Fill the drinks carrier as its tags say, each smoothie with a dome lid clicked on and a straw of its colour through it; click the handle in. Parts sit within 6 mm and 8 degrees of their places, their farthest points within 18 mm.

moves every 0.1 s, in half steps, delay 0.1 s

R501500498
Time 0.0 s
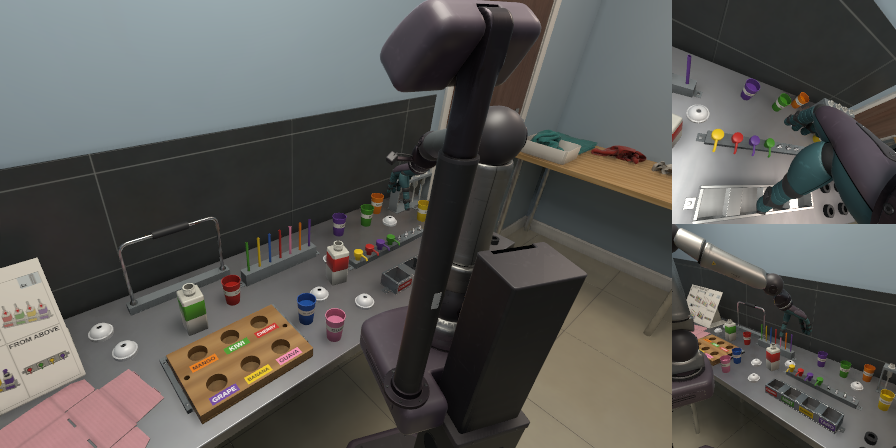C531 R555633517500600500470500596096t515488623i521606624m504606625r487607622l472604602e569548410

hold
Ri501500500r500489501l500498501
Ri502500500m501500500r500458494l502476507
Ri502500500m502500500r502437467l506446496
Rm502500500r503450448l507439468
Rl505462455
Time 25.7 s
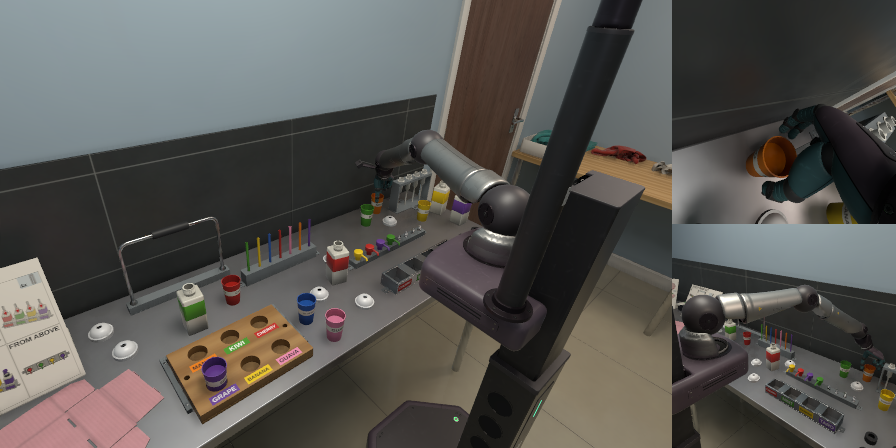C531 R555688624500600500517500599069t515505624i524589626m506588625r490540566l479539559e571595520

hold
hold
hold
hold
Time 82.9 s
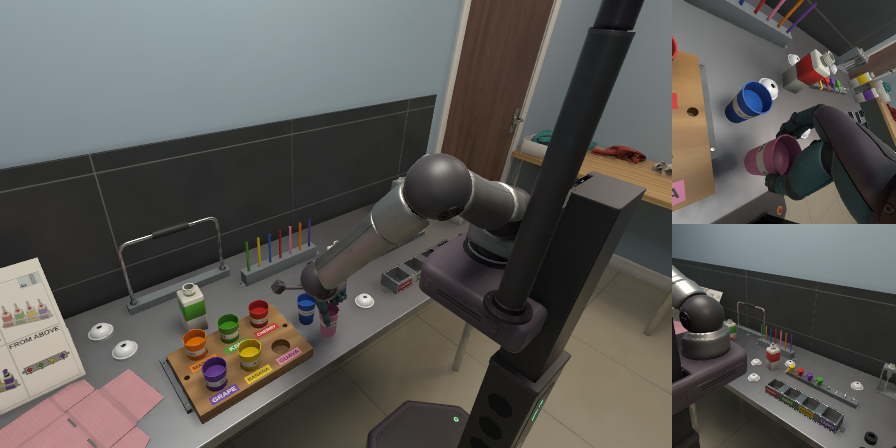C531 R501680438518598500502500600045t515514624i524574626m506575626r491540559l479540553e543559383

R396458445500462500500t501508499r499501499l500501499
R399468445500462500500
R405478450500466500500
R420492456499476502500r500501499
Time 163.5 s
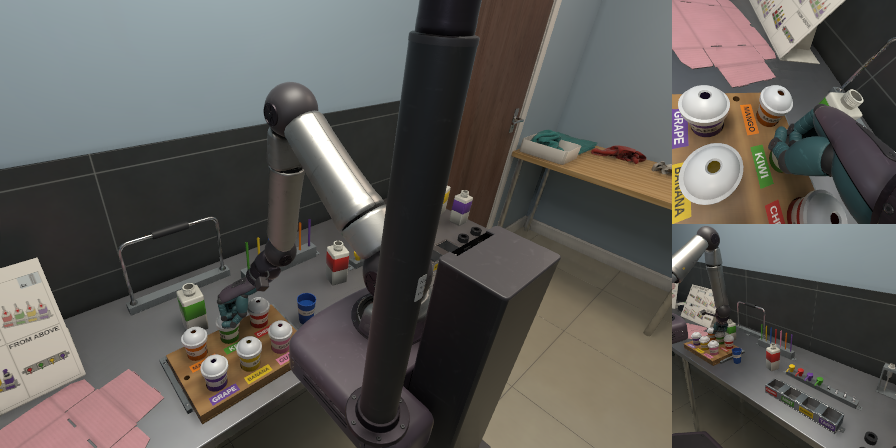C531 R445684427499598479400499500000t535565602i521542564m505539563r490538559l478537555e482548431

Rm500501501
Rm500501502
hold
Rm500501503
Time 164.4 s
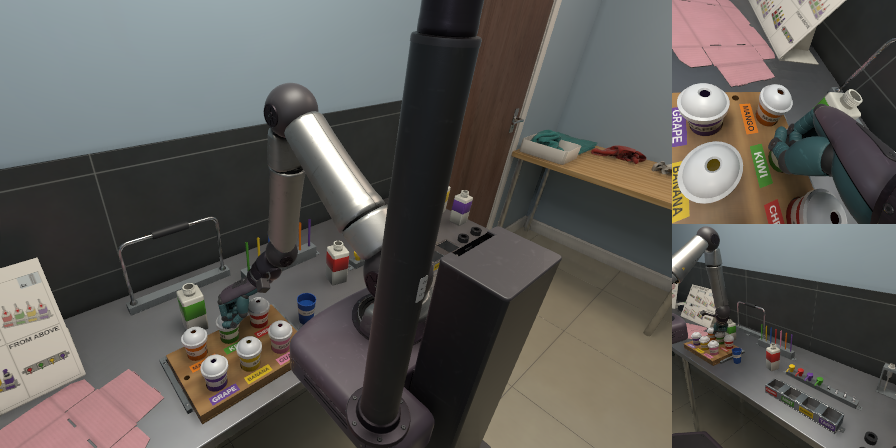C531 R446684427499598480400499500000t535565602i521542564m505541565r490538559l478537555e482547430

R531464466498490499500m501500500
R553474445498486499500m500499498
R569486430500482500500
R575494422500480500500
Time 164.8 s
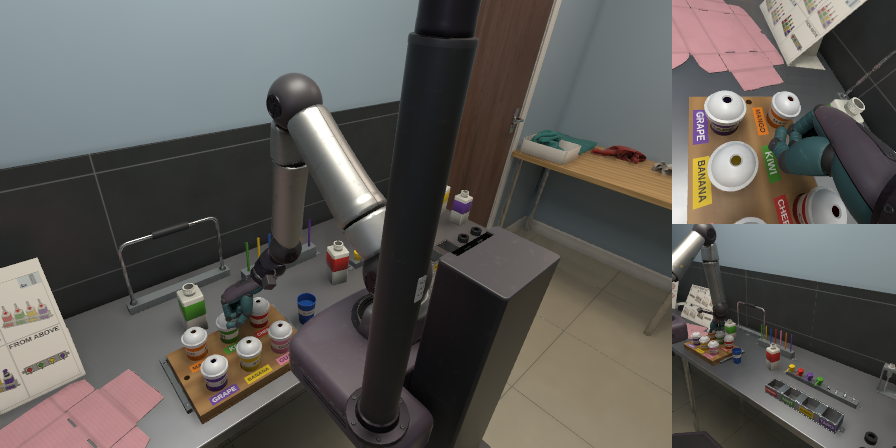C531 R452679419501598479400500493000t535565602i521542564m505541564r490538559l478537555e485542427

R572502427500480500500
R560512435500484500500
R544524453
R526532472498494499500
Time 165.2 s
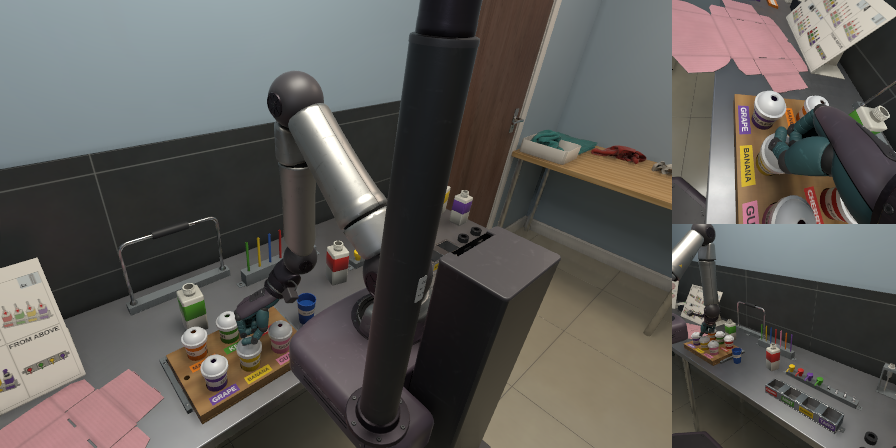C531 R462680409503598480401500484000t535565602i521542564m505540564r490538559l478537555e484543427

R514534488
R506534495
R504526498
hold
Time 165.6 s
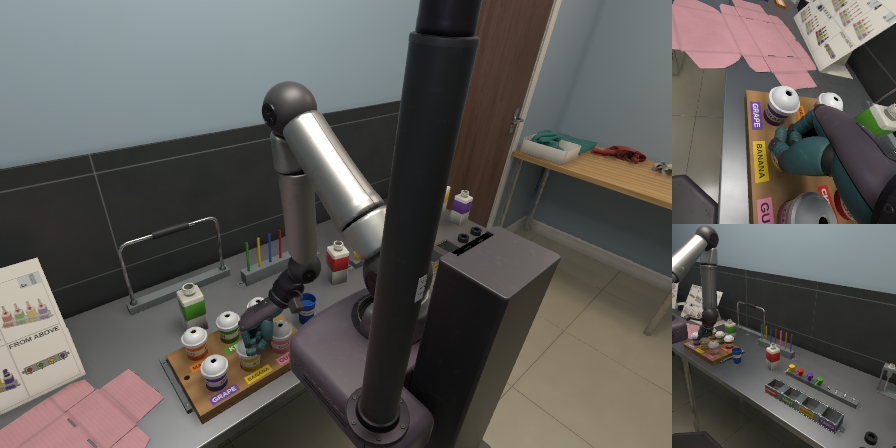C531 R463684407503598480402499482000t535565602i521542564m505540562r490538559l478537555e481547430

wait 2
Rm501500503
hold
Rm501500504
Rm500501504
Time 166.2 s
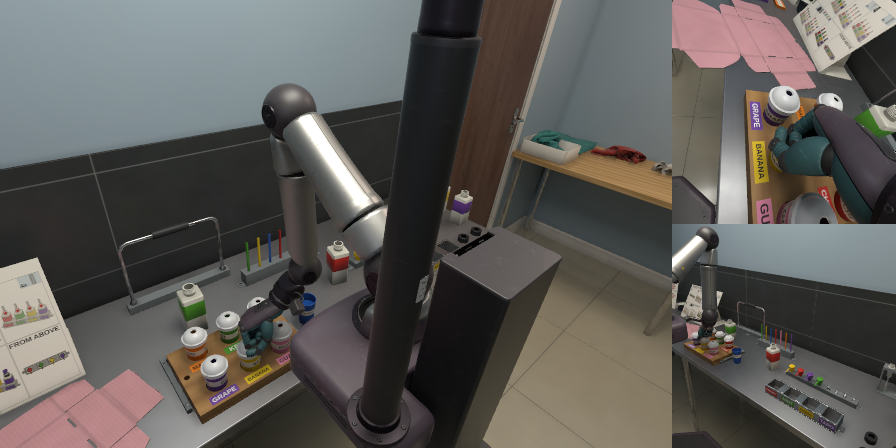C531 R463684407502598480402498482000t535565602i521542564m506539562r490538559l478537555e481548430

hold
Rm500501504
Rm500501505
hold
R506518499498500496500m500502505
Rm500502505
Rm500502506
hold
R504516498m500502506
R504502498
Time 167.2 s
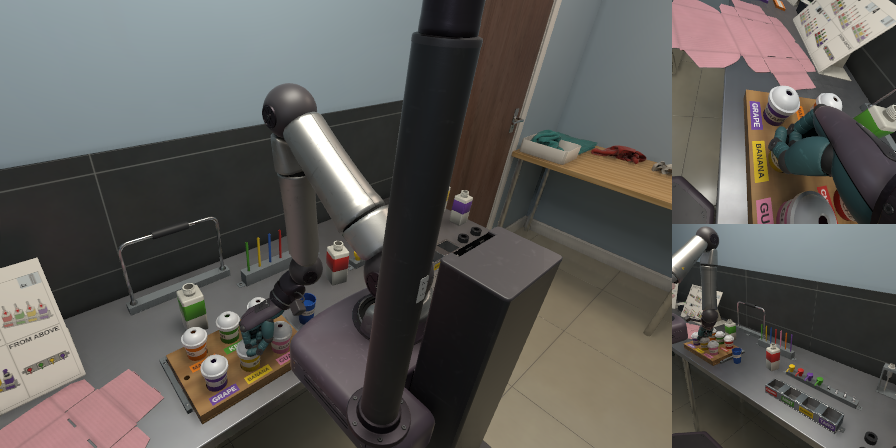C531 R463684407501598481402498482000t535565602i521542564m506540563r490538559l478537555e481548430

R506486499m499502506
R509474505
R520466513
R540470531m500499497
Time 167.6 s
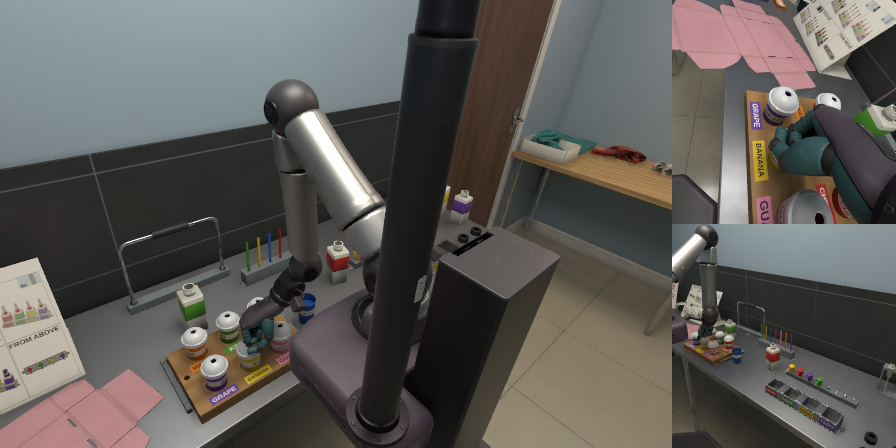C531 R465681408503598480402500482000t535565602i521542564m505542569r490538559l478537555e484544429

R559480548
R570492559m501499496e536496528
R573500559
R563512549
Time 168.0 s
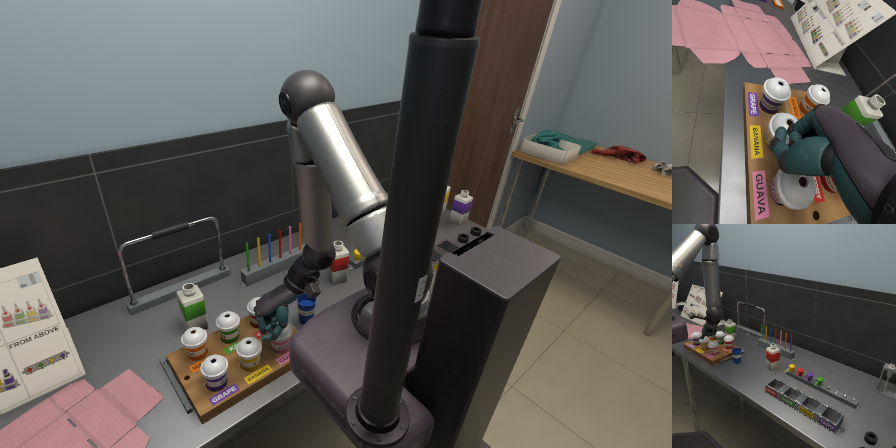C531 R474679416503598480402500482000t535565602i521542564m506541564r490538559l478537555e491542432

R548522537
R529530522
R514532511
R505532504
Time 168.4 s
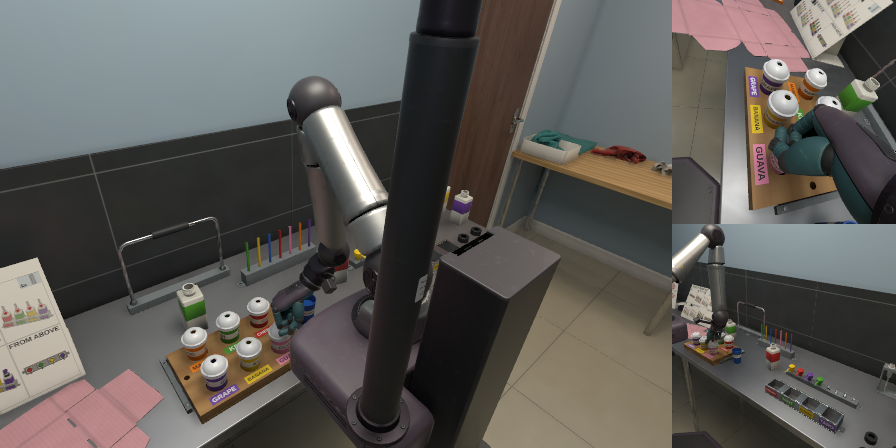C531 R480683421503598479402500482000t535565602i521542564m506541564r490538559l478537555e492547438

R503528500
Rm500500501
hold
hold
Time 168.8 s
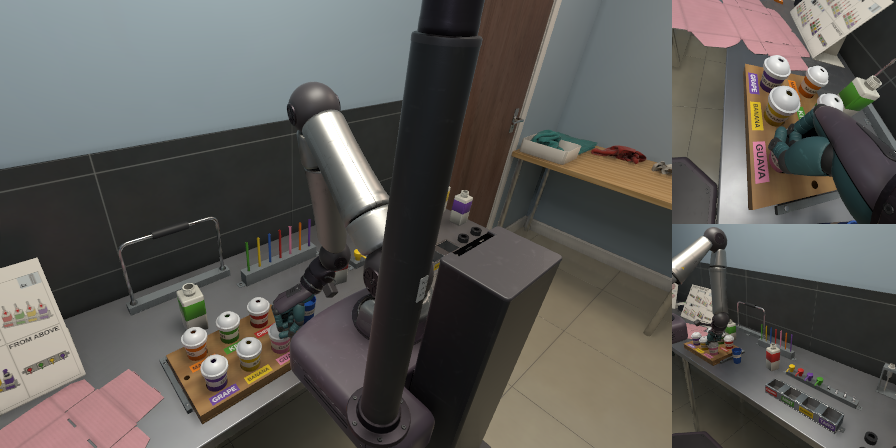C531 R480684421502598480402498482000t535565602i521542564m506540562r490538559l478537555e492549440

R506516499m500500503
R506502499
R503486500
R495472509m500500503
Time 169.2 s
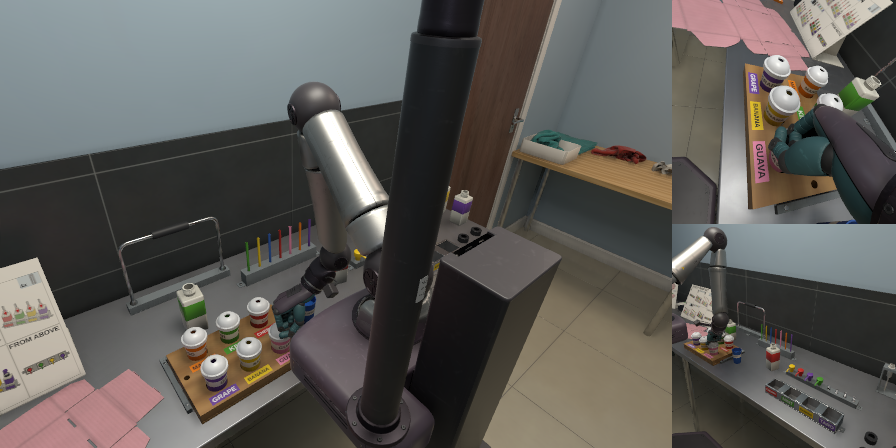C531 R480684421502598480402499482000t535565602i521542564m506540564r490538559l478537555e492548439

R483464519
R464468543m500500499
R447480563
R435492578
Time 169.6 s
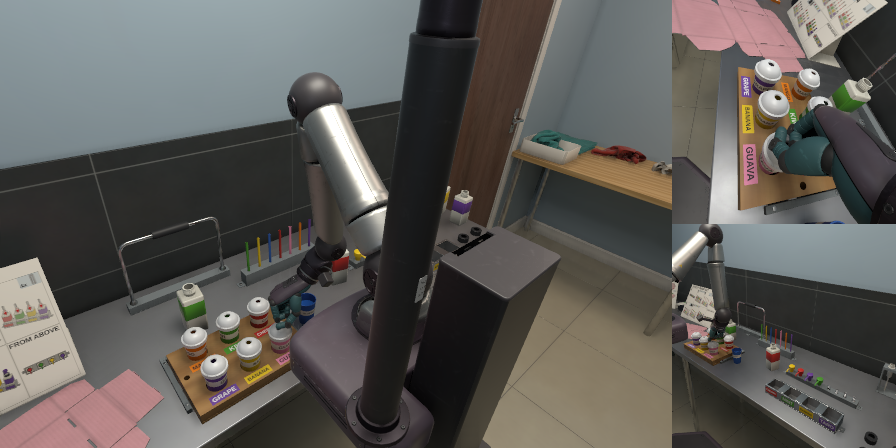C531 R476679427503598480402500482000t535565602i521542564m506540564r490538559l478537555e492543434

R432498582
R439508572
R452516556
R470526535
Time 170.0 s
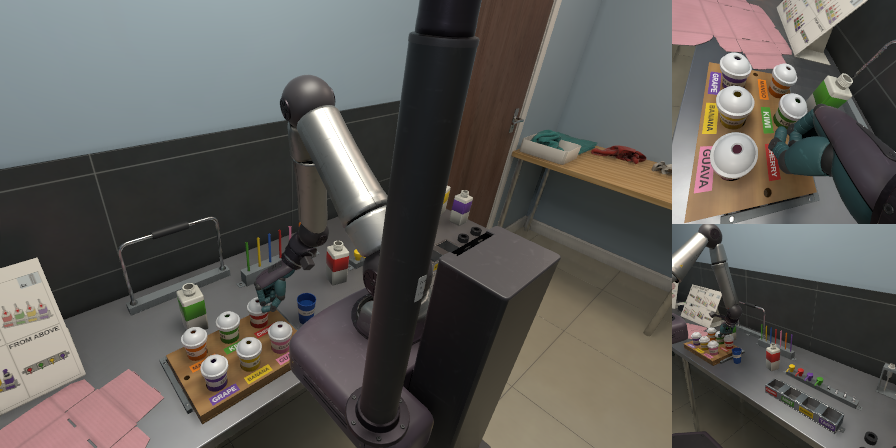C531 R465680439504598479402500482000t535565602i521542564m506540564r490538559l478537555e489546435

R485532519
R495534506
R500532503
R503524500
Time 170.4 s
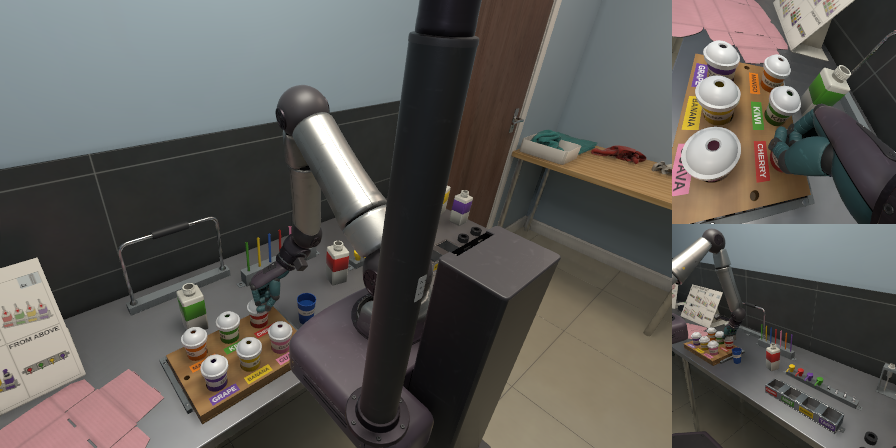C531 R463684442503598479402499482000t535565602i521542564m505540563r490538559l478537555e487550437

hold
Rm500501502
hold
hold
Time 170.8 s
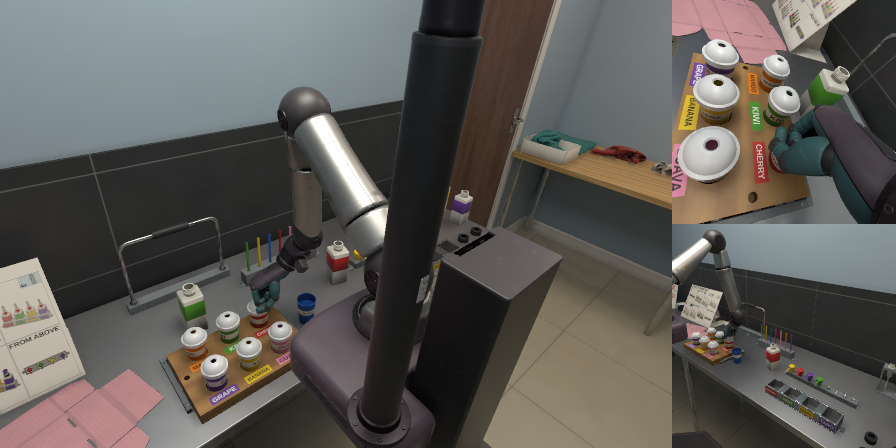C531 R463684442501598480402498482000t535565602i521542564m505539562r490538559l478537555e487551438

R507504498m500501503
R507488498
R505468496504500495500m500501504
R504448495510500500500m500501503
R504438495520500503500m501500500
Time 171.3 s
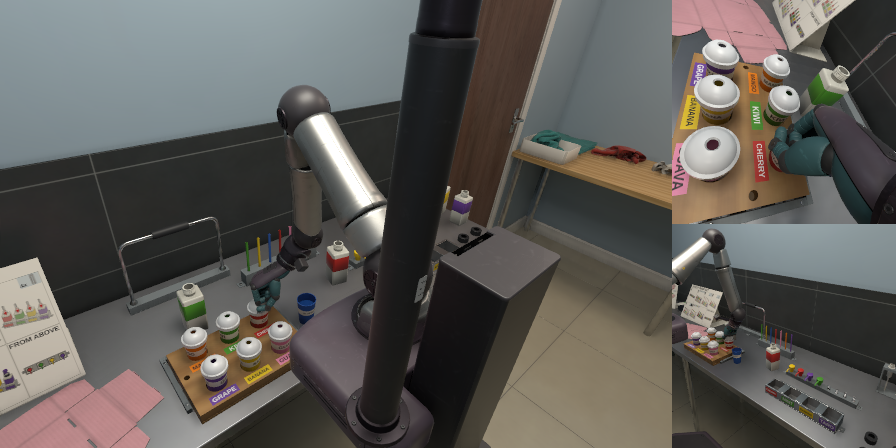C531 R463682442503598481402499482000t535565602i521542564m505540565r490538559l478537555e488547435

R503440492529500505500m500500498
R502450494529500505500
R502460494525500504500
R504474498
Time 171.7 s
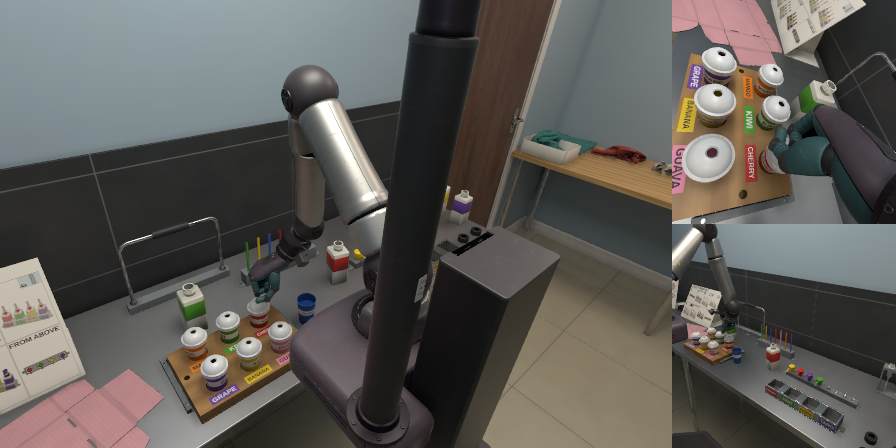C531 R463673442500600495402500482000t535565602i521542564m505541564r490538559l478537555e492537427

hold
hold
hold
hold
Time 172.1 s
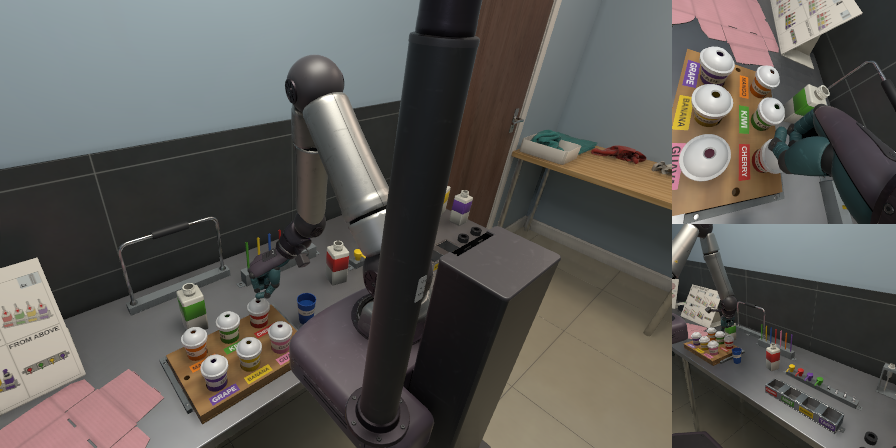C531 R463670442500600500402500482000t535565602i521542564m505541564r490538559l478537555e493535425

hold
hold
R502500497
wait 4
Rt499495506i500495512m500500501
Rt496474519i500500540m501500503r500501501
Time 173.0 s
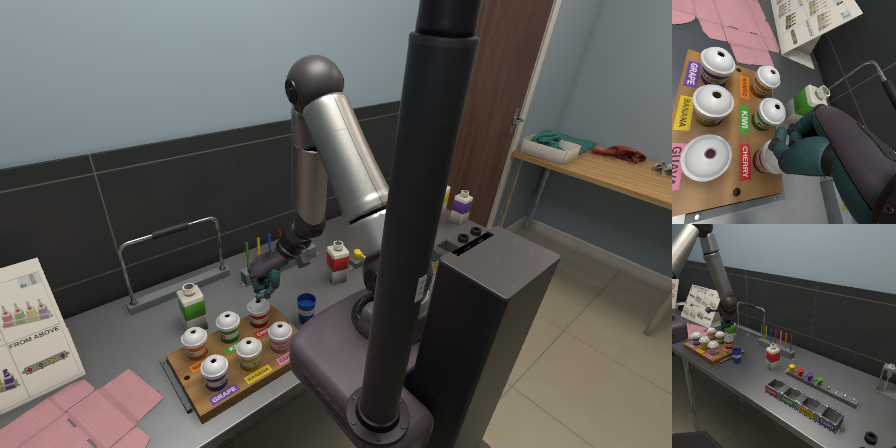C531 R463671441500600500402500482000t535565602i521541564m505541564r490538559l478537555e493535425

Rt493449524i498530559m501501506r500501503l501501501
Rt488438515i495567547m501503508r500502506l501501503
Rt485450502i494561521m500502507
Rt486471496i497536498m500502505
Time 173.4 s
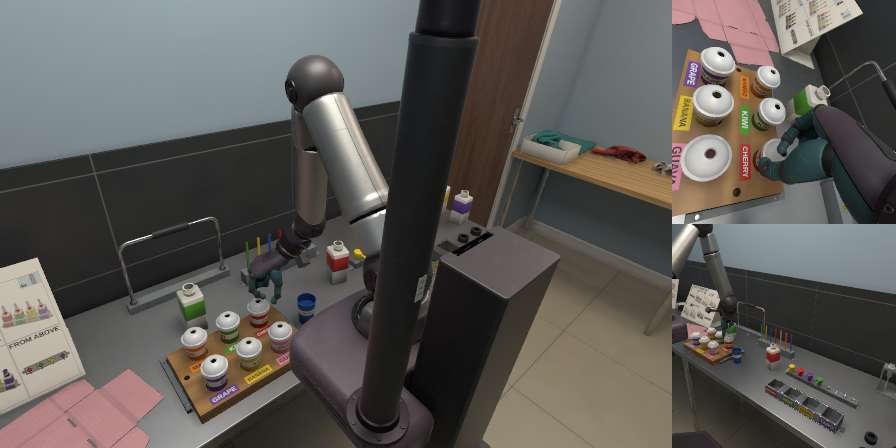C531 R463671441500600500402500482041t526507627i517585628m506542571r490539563l479538557e493535425

Rm500501502r500500502l501500501
Rt496496499r500501502l501501501
hold
Rl500501501
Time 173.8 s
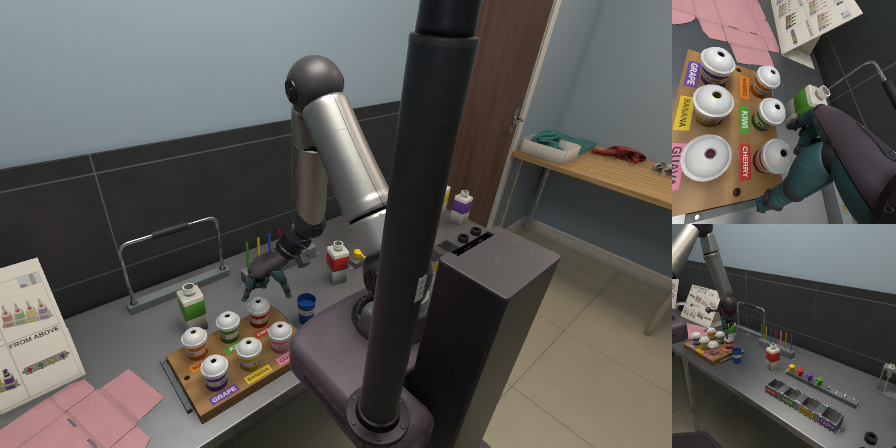C531 R463671441500600500402500482069t515488623i515601625m506544574r490540566l479538559e493535425

hold
R500498503t500505501i500495500
R495496516500502500500t500511501i500489500
R486492537500504500500t500515501
R473488568500510500500t500513500i500495498
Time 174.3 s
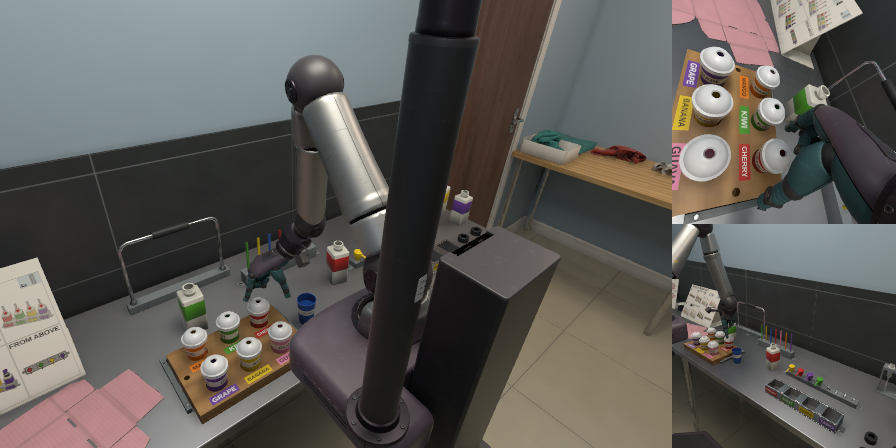C531 R463670443500600500401500483056t515496624i515592627m506544574r490540566l479539559e493535426

R461484596500516500500t500512500i500491499
R454480616500522500500t500513500i500487500
R450478623500524500500t500512500i500487500
R448476627502526501500t500511500i500488500
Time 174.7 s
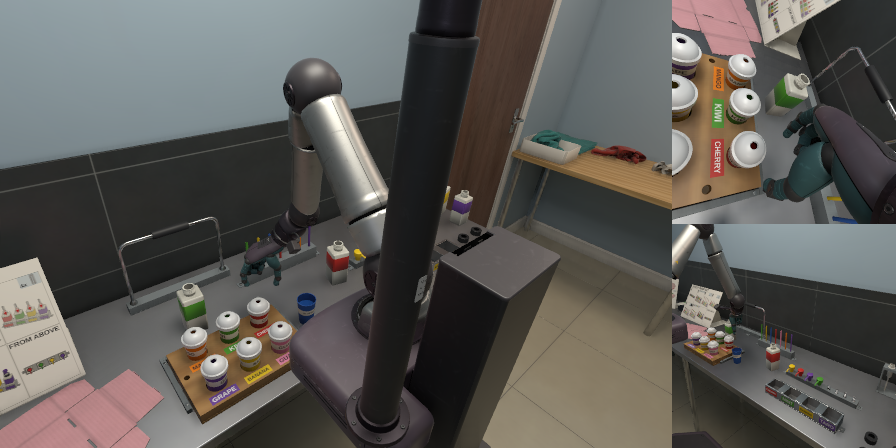C531 R457668458500600499400500492034t515512624i515580625m506544574r490540566l479539559e491538428

R448476627502528501500t500509500i500488500
R448476624502528501500t500508500i500494500
R450478623502526501500t500508500i500495500
R455478611502522501500t500503500
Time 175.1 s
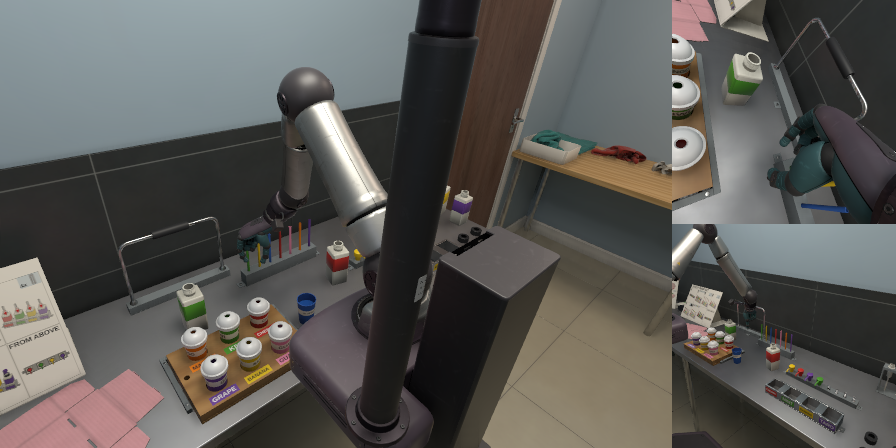C531 R448664479500600499400500507017t515524625i515568625m506544574r490540566l479539559e487543430

R460482598502518501500t500499500i500499500
R468484574500512500500t500504499i500495499m500500499r500500498l500500499
R478488554t500501500i499500500m499500500r500500499l500500501
R488492531t500505499i500496499m500500499r500500499l500500499
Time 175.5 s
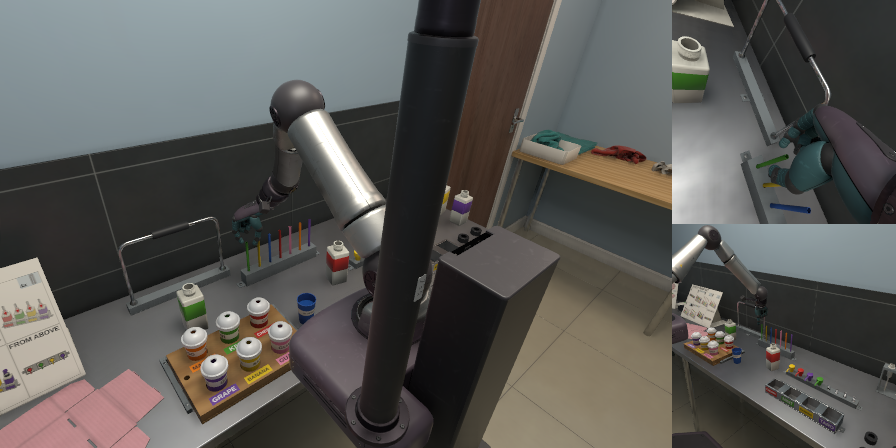C531 R441662494500600499401500516012t515527624i515565625m506544574r490541566l479539559e484548433

Rt500505499i500496499m500500497r500500497l500501498
Rt500500501i500501500m500500501r500500501l501500500
Rt500498501
Rm500500502r500500502l500500501
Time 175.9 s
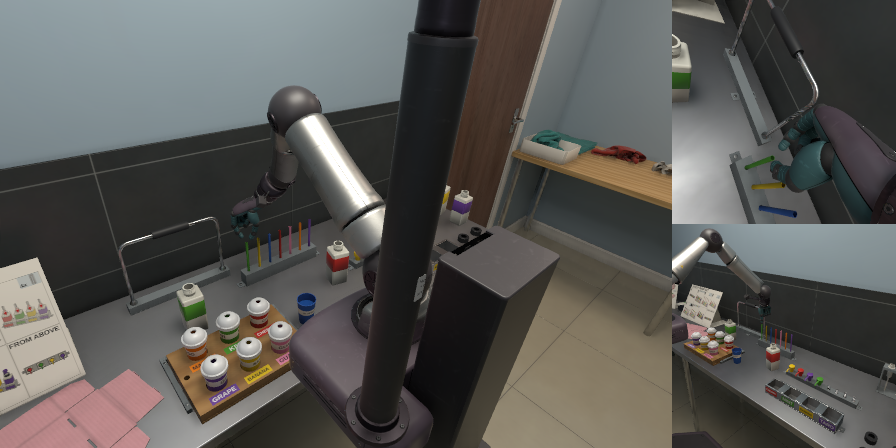C531 R440661497500600499401500517009t515530624i515564625m506543573r490540565l479539558e484549434

Rl500500501
R501508498
R502524497
R502542497
R504552498
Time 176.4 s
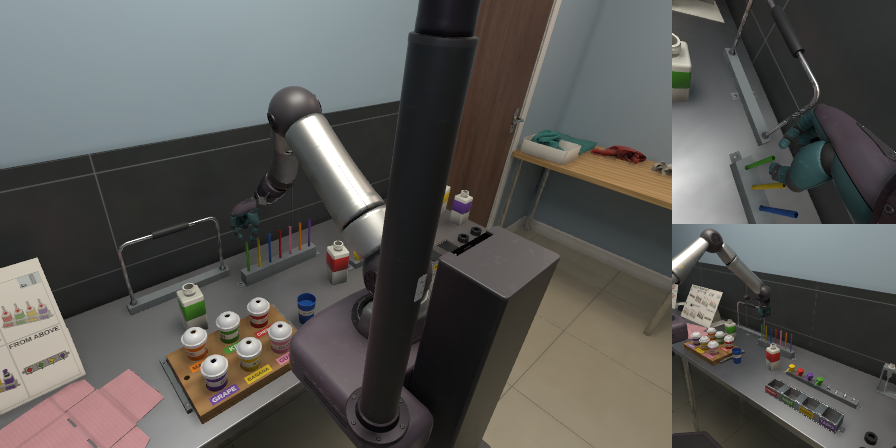C531 R440663497500600500401500517011t515528625i515566625m506543574r490540566l479539560e483551435

R503552500502502501500
R503544500
R501530498
hold
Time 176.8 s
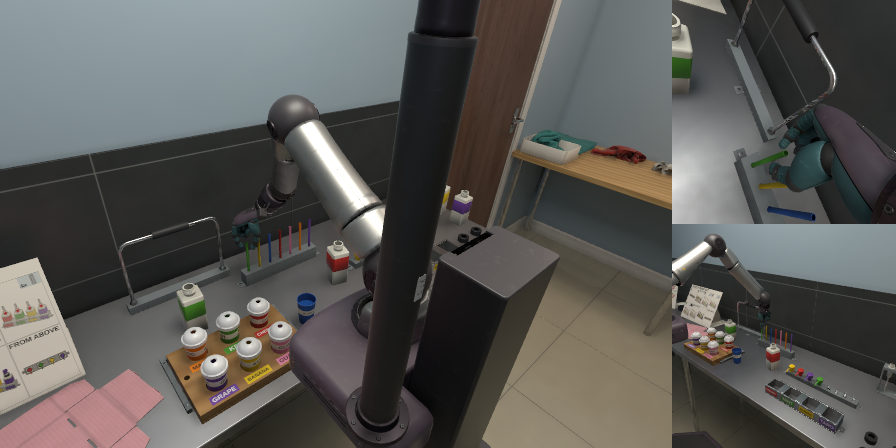C531 R440671497500600500402500518011t515528625i515566625m506543574r490540566l479539560e483555438

hold
hold
hold
Rt500506500i500497501
hold
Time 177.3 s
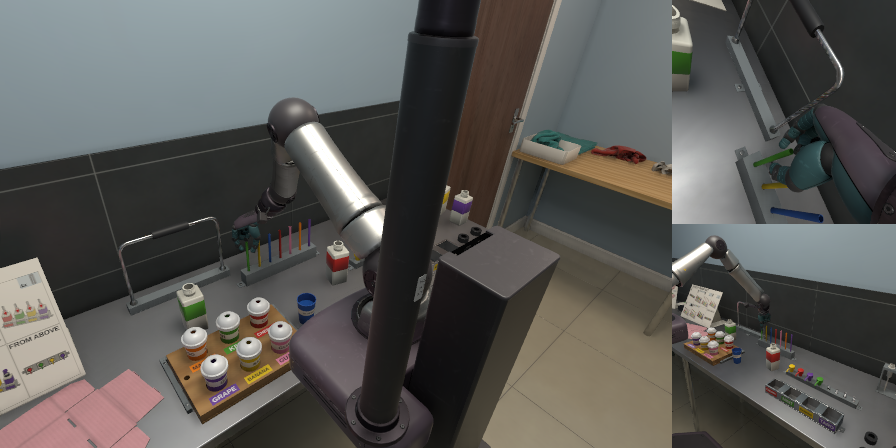C531 R440673497500600500402500518010t515529625i515565625m506543574r490540566l479539560e483556438

Rt500506500i500495500
Rt500505500i501493500
Rt500505500i501493500
Rt500505500i501494500
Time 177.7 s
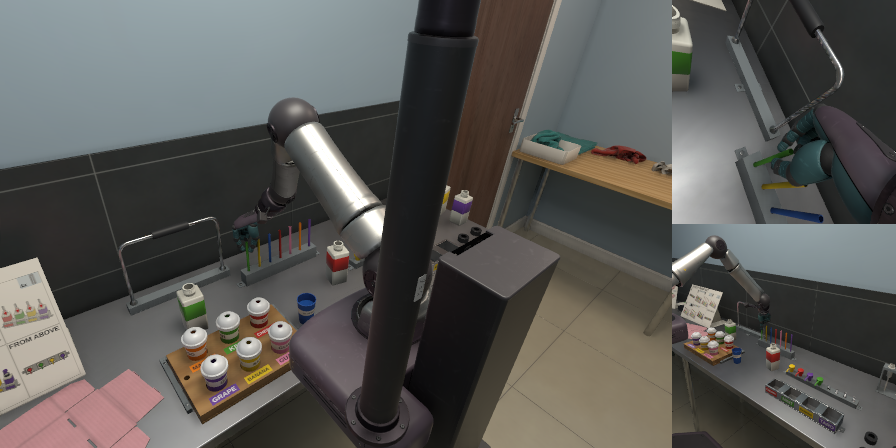C531 R440673497500600500402500518000t515537625i516558626m506543574r490540566l479539560e483556438

Rt500505500i501493500
Rt500504498i500494498l500500499
Rt501508496i501491496m500500497r500500497l500500498
Rt501510496i501491496l501500497
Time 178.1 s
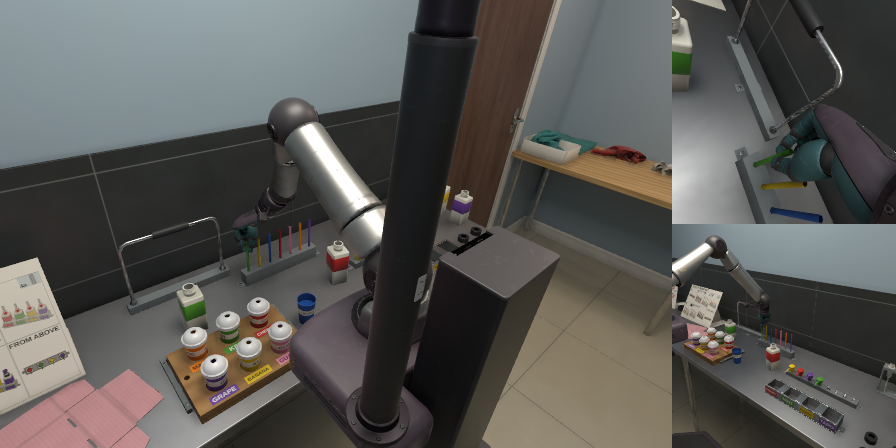C531 R440673497500600500402500518000t515537625i516556626m506543573r490540565l479539559e483556438

R503488500t501511497i502491497m500500497r500500497
R503470500m500500497r500500497l501501497
R503444500m500500497r500500497
R501422498
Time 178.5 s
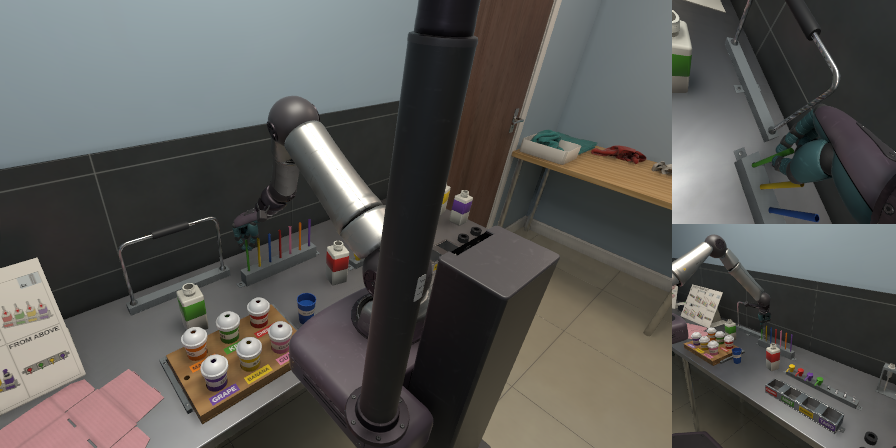C531 R440669497499600500402499518000t515539625i517556626m506544569r490540561l479540555e483554437

R502416494t501509497i501489496m500500497r500500497l500500498
R503422490
R502436474500498500500m500500497r500501497l500500498
R503446450500496500500e515448461
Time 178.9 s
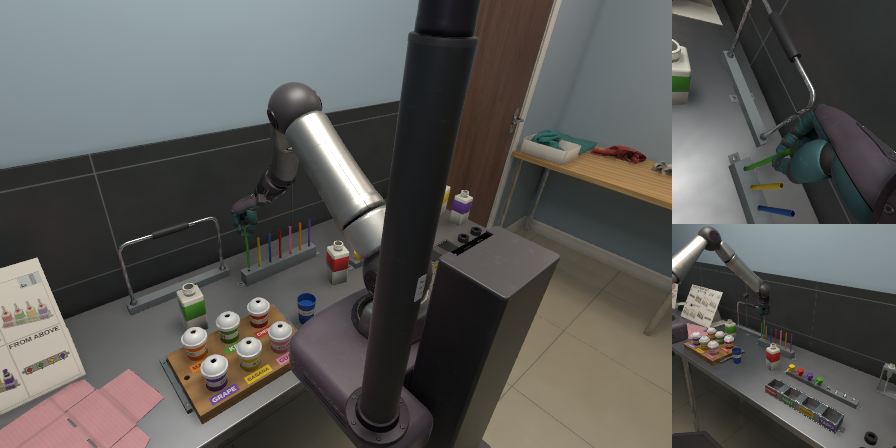C531 R440656496499600501402499518000t515538625i516556626m506544566r490541558l479540553e484546431

R504450420499494502500i501490497m500500497l500501498e521438450
R503452391500492503500m500501498r499501499e529430439
R503456371499488504500
R503462361499488504500
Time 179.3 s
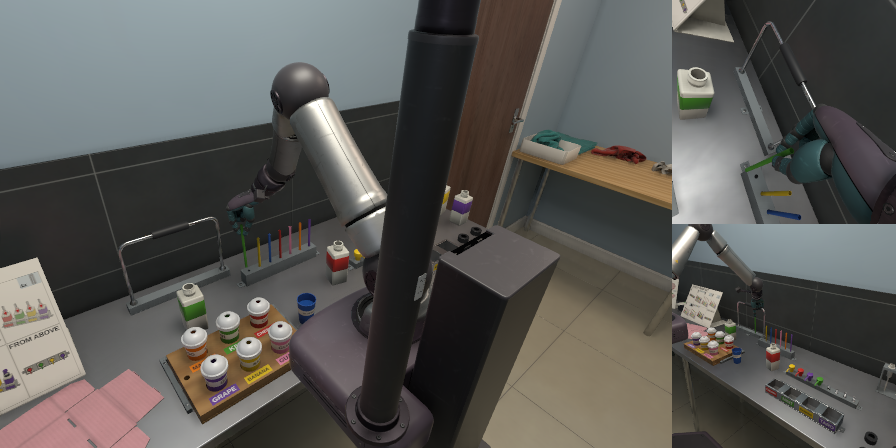C531 R440649481498600501401498514000t515538625i516556626m506545564r490542557l478541551e488535422

R504466357499486504500m500501499r500501499l500501500
R504468357499488504500
R506470358500488503500
R506470358499488504500
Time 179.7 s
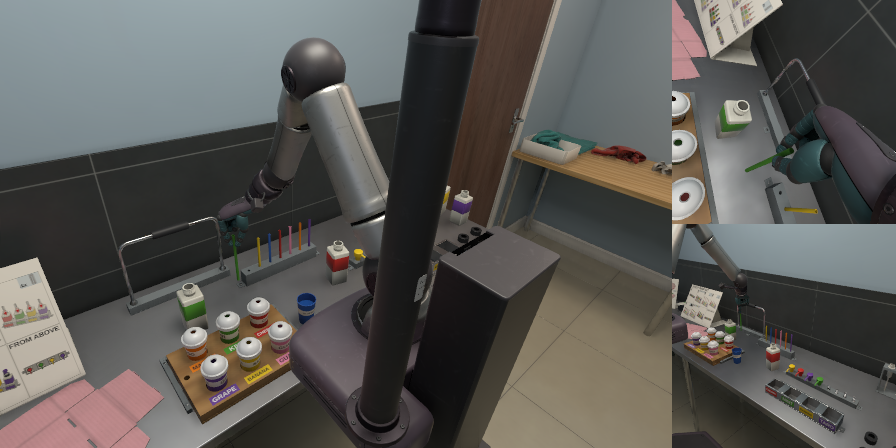C531 R440643458495600501400495507000t515538625i516556626m506546563r490543556l478542551e495525409

R505474365500488503500
R504476380500490503500
R503480401499492502500
R505484425
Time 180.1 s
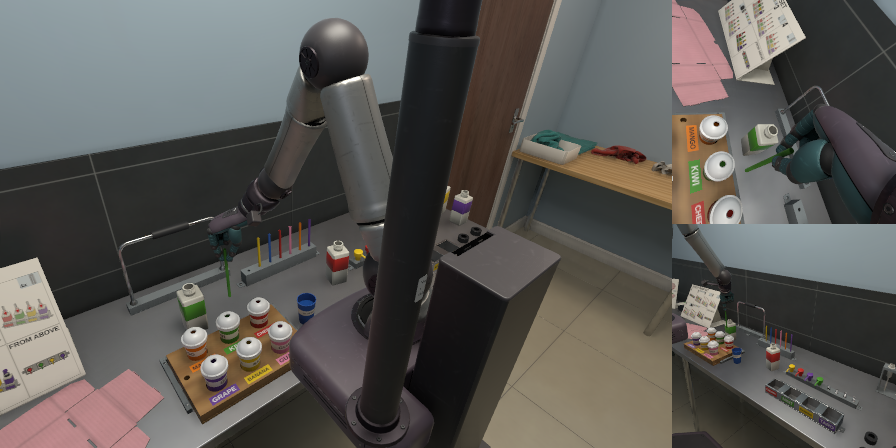C531 R440639437494600501400494501000t515538625i516556626m506546563r490543556l478542551e502518399

R505490451
hold
hold
hold
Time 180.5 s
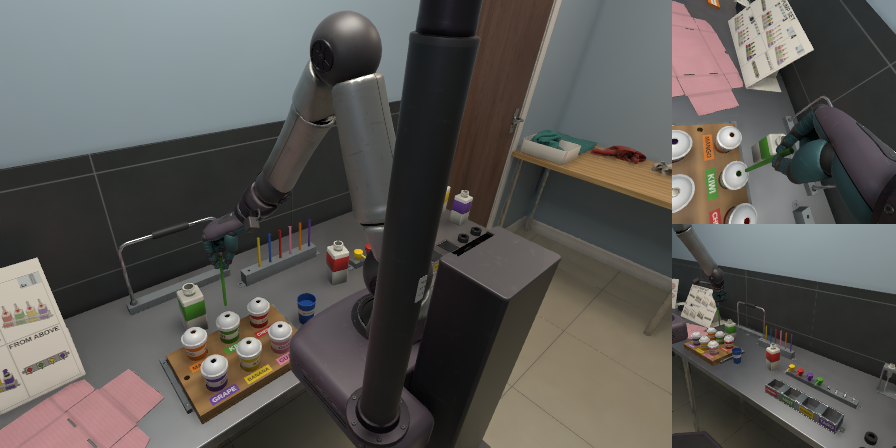C531 R440638431494600500400494500000t515538625i516556626m506546563r490543556l478542551e505517396

hold
R503514500498500499500
R501528498497500498500
R501538498
R502540501
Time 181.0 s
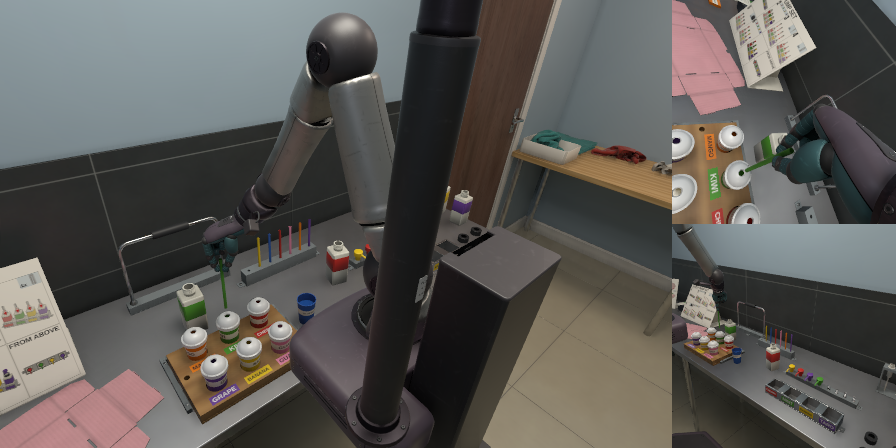C531 R440642431495600499400495500000t515538625i516556626m506546563r490543556l478542551e502518398

R502536501
R504536501
R503544500501500498500
R504558498
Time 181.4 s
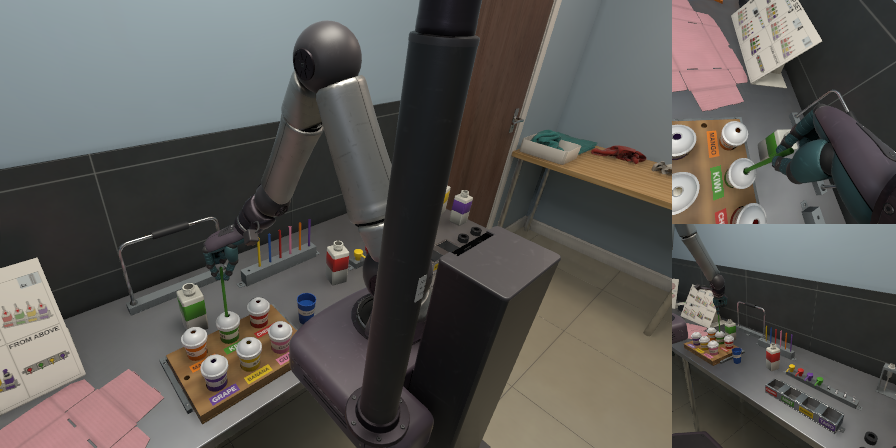C531 R440648431495600498400495500000t515538625i516556626m506546563r490543556l478542551e497521402

R503574500
R503584500
R503586500
R503580500
